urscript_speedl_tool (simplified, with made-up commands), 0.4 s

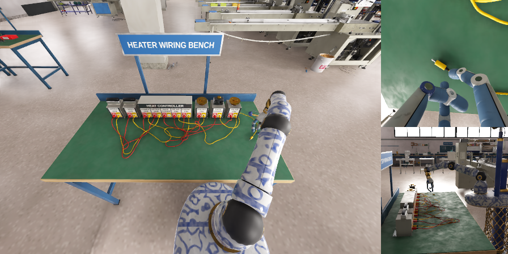R 436 663 536, -20 95 -22, 67 30 68, 26, tips 0 28 102, 15 9 146, -15 9 147. Base. Head 0 49. Camera 712, 0 75 66, 100 0 0

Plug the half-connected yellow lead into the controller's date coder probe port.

speedl(in_tool([0.000, -0.001, 0.015, 0.00, 0.00, -0.01]), a=5)
rq_move(208)
set_thumb([0.000, 0.000, 0.000])
set_index([0.000, 0.000, 0.000])
set_middle([0.000, 0.000, 0.000])
set_base([0.000, 0.000, 0.000])
set_head([0.00, 0.00])
